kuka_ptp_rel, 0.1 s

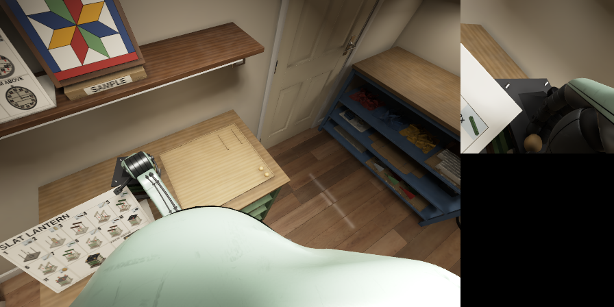R joints -21 9 109 4 -82 -6, 575 220 188, 1 0 -100, 89 46 0, 21, tips 19 37 148, 31 77 150, 8 76 150, -14 51 68. Torso joints 818. Base. Camera 97 -23 936, 52 -18 -83, -33 -95 0

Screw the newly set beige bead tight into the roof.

PTP_REL {A1 1.70, A2 1.12, A3 -1.37, A4 4.71, A5 -1.55, A6 -6.70}
GRIP(22.0)
